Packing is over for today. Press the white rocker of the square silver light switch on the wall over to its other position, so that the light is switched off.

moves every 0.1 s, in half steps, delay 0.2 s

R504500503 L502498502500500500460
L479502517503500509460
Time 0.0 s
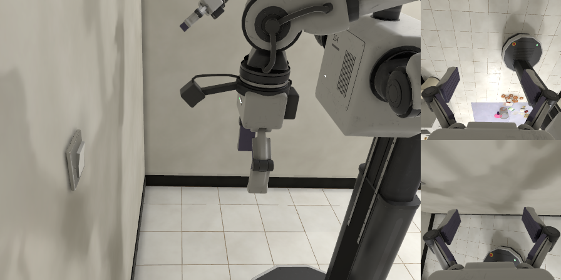C530 R482575544431562462482536591096e571487590 L519581364500600500492500600096e594502361

L446506538507502519460
L419510557512504528460
L405510565513504534460
L405512569510502538461
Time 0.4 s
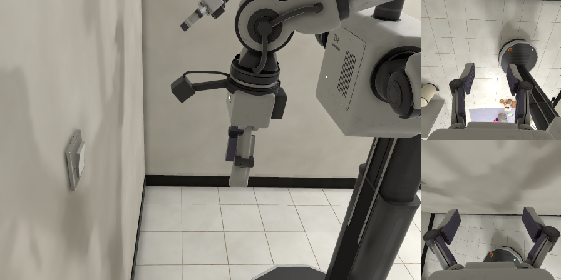C530 R482575543431562462482536592096e571487589 L509582371489599505494494600039e588499366

L405512569510502540500
L407510567508500542500
L405510565506498541500
L406510563504496543500
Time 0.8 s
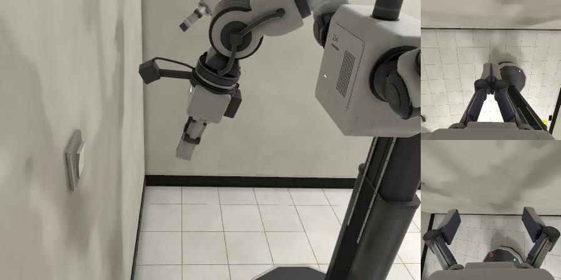C530 R482575544431562462482536592096e571487589 L489585385465593511497487599000e577495377

L408510559499494544500
L418508550496492542500
L425508539490488539500
L435508531486486538500
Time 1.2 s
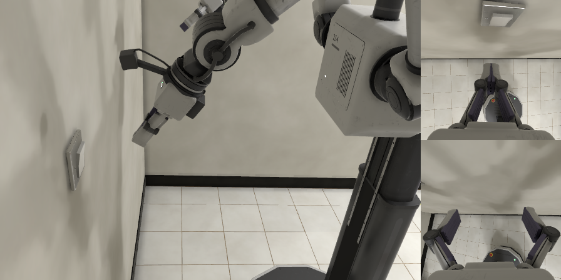C530 R482575544431562462482536592096e572487589 L468588398438578507496488599000e563494391

L444506526482484536500
L459504518483486530500
L470502514486488524500
L484502510490492515500
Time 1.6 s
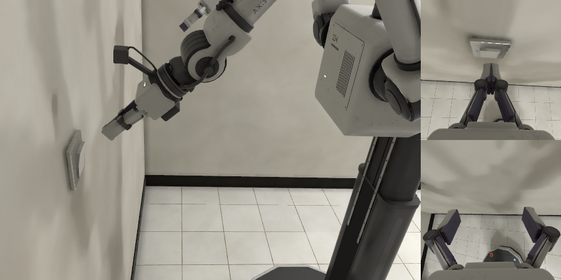C530 R482575544432562462482536591096e572487589 L457589403424564493488497599000e552496408

L495500503495496507500
hold
hold
hold
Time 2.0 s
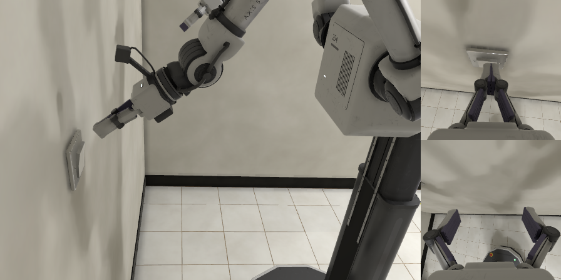C530 R482575544432562462482536591096e572487589 L455589404420559487484500599000e549497413

hold
hold
L504496499
L504496499
hold
